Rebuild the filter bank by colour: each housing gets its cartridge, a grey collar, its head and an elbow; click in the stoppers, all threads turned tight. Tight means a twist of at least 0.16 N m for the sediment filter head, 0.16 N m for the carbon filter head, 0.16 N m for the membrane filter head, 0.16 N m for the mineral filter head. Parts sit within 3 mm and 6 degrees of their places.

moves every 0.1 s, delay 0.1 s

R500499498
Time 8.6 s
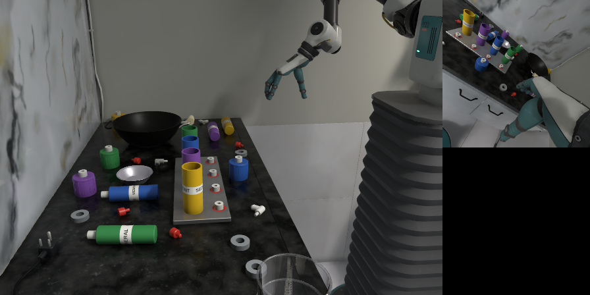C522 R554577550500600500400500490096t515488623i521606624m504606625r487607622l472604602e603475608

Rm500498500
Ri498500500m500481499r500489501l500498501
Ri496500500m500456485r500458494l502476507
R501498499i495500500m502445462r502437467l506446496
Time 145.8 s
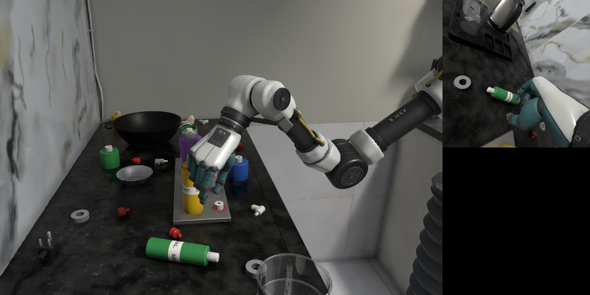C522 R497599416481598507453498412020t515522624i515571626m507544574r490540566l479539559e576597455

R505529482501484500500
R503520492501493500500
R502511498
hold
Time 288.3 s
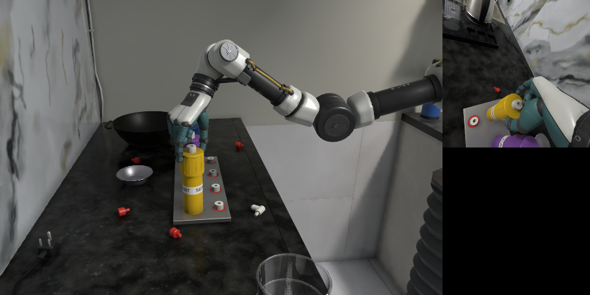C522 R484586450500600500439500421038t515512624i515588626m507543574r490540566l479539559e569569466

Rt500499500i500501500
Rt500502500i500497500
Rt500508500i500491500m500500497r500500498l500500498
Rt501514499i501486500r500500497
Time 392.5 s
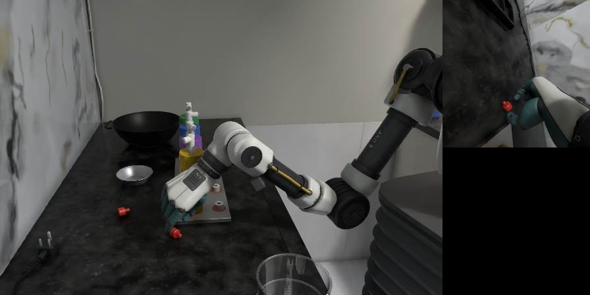C522 R478620425465590527438500421018t515523624i516570625m506543574r490540566l479539559e574615441

R496515502t500503500i500496500r500500501
R498507501t499503500i499496500m500500501r500500501
Ri499496500
Rt500503500i500496500
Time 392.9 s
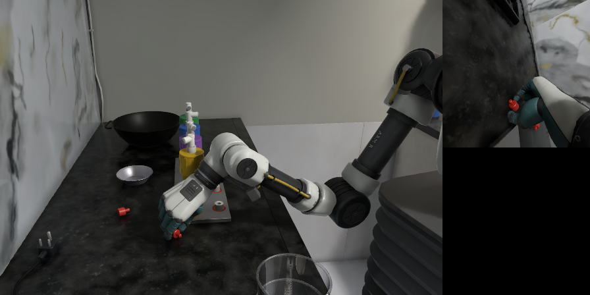C522 R476626426465590527439499421013t515527624i515566625m506543575r490540567l479539560e575616444

R501499500t500503500i500495500
Rt501503500i501495500
Rt500503501i501494500
Rt500503501i501493500
Rt500502500i500495499r500500499
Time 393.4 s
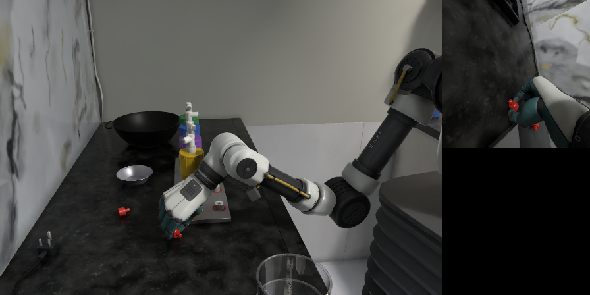C522 R476625426465590526439499421008t515530624i515563626m506543575r490540567l479539560e575616444

Rt501508497i502490496m500500498r500500498l500500498
Rt502514495i503485494m500500497r500500497
Rt502516494i503485494m500500497r500500497l501500497
Rt502517495i502485495m500500497r500500497
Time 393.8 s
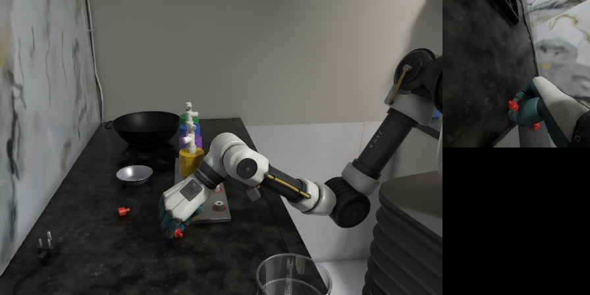C522 R476626426465590527439499421006t515530624i516560625m506544573r490540565l478539558e575616444

Rt502516495m500500497r500500497l501501498
Rm500500497r500500497l501501498
hold
Rm500500497r500501497l500500498
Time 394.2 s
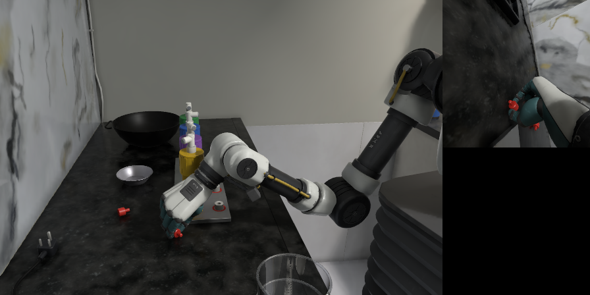C522 R476626426465590527439499421006t515531624i516560625m506544569r490540561l479540555e575616444

R501498499t501514496i502486495m500500497l500500498
R501491499t501512497i502488496m500500497r500501497l500500498
R503481499t501510497i501490497m500500497l500501498
R514471501t501506499i501494499r500501498
R527467502t501504499i501496499m500501500r500501500l500501500
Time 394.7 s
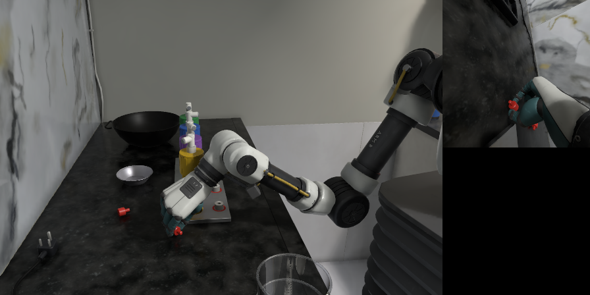C522 R476623426465590527439500421006t515530624i516560625m506544565r490541557l479541552e574615443

R536467503m500500502r500501502l500500502
R537470503t501505499l500499502
R530477503m500500502r500500502
R521484502t500506499i500495499
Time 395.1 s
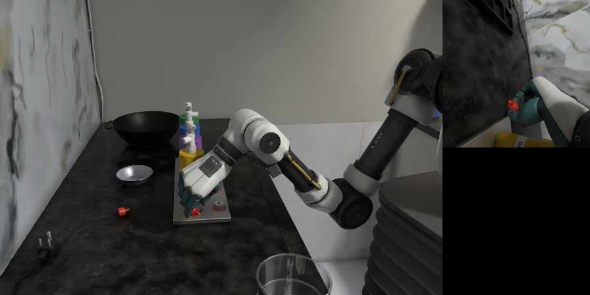C522 R488611427464590526439499421007t515530624i516561626m507544566r490542558l478541553e577617443

R511492500t500507498i500494498
Rt500505499i500495499
R501498499l501500501
Rm500499501r500500501
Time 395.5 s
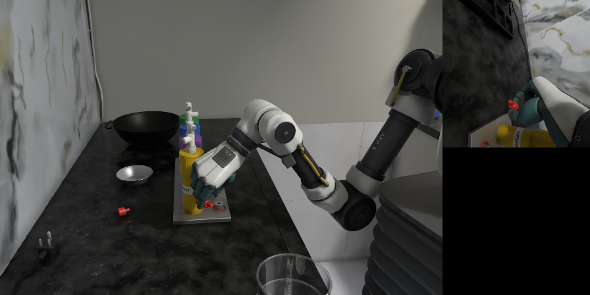C522 R493607428465590527439499421007t515530624i515561626m507544567r490542559l478540554e578617443

Rt501505499
hold
hold
B496501497
